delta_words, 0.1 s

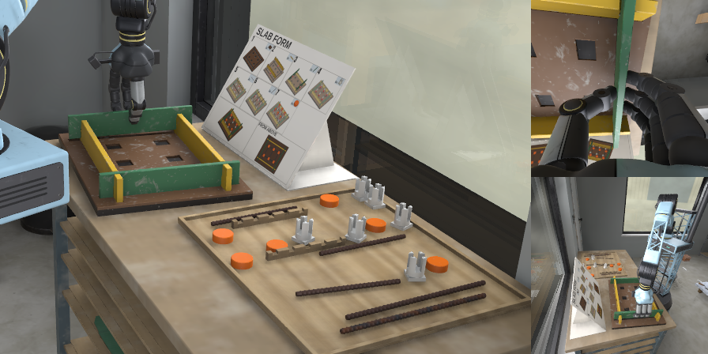R -275 677 1961, -1 100 10, -40 -9 91, 5, tips 0 -15 175, 30 15 178, 0 14 178, -30 13 178. Camera 1556, 2 39 92, 100 -6 0

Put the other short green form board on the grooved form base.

R down 5 tipaway 1 close 5t500532482i500481491m500480490r500480491
